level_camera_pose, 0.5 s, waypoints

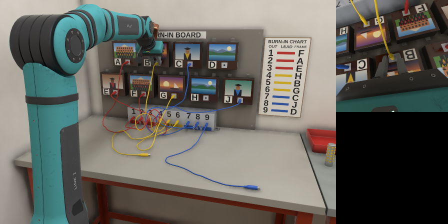R -55 174 1289, 22 67 71, -95 0 30, 23. Camera 1277, 0 30 95, 100 1 0
R486544572522567571405500530023

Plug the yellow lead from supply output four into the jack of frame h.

R485541569523567570405500531023
